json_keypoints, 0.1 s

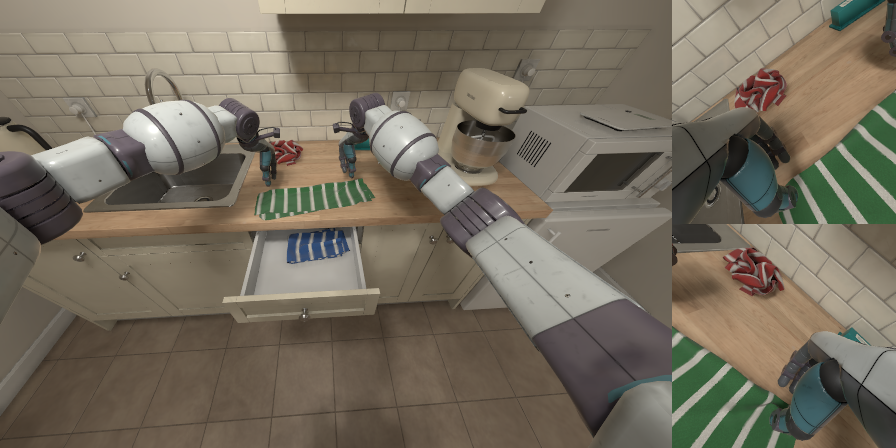R 958 -123 976, -19 -4 -98, 96 21 -19, 36, tips 22 30 154, 30 86 155, 5 86 155. L 928 179 978, -18 1 -98, -98 6 18, 36, tips 21 -29 153, 30 -86 155, 6 -86 154. Base. Head -5 45. Camera 196 -7 1448, 70 -6 -71, -9 -100 0
{"right": {"points": [980.2, -118.8, 1093.8, 930.7, -129.1, 981.4, 984.4, -117.6, 970.6], "thumb": [21.7, 29.7, 153.5], "index": [30.0, 86.0, 154.6], "middle": [5.4, 86.2, 154.8]}, "left": {"points": [949.4, 177.2, 1096.1, 900.0, 180.1, 983.2, 955.3, 176.9, 972.9], "thumb": [21.3, -29.4, 153.0], "index": [29.9, -86.0, 154.7], "middle": [5.6, -86.3, 154.2]}, "base": [0.0, 0.0, 0.000], "head": [-0.086, 0.785]}

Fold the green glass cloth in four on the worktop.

{"right": {"points": [968.4, -133.4, 1108.7, 924.7, -145.1, 994.1, 977.9, -129.8, 985.9], "thumb": [21.7, 29.8, 153.5], "index": [30.0, 86.1, 154.6], "middle": [5.5, 86.4, 154.9]}, "left": {"points": [937.1, 190.6, 1109.1, 894.2, 197.6, 993.7, 949.4, 187.4, 986.5], "thumb": [21.1, -28.8, 153.3], "index": [30.0, -86.8, 154.4], "middle": [5.6, -86.5, 154.9]}, "base": [0.2, 0.0, 0.001]}
